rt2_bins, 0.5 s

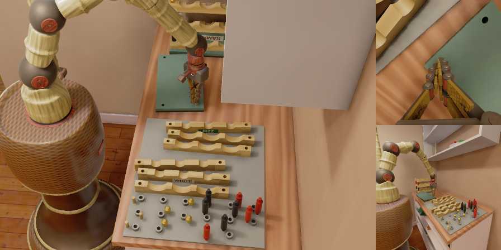R 523 273 60, 1 -1 -100, -87 50 -1, 0. Base. Camera 780 -1079 1484, -14 64 -76, 98 21 -1

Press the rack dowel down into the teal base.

0 128 112 162 129 126 128 203 128 128 128
